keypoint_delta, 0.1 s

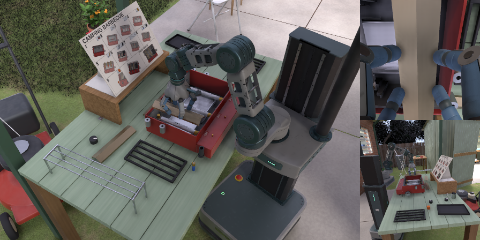R -18 993 1024, 1 100 0, -96 1 -27, 70, tips 0 -49 158, 39 0 159, 0 40 156, -48 0 157. Base. Camera 1167, -1 72 69, 100 1 0

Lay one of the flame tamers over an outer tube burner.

R501512504484500493512499505t500527492i457500478m500470488r537500486 B500500500
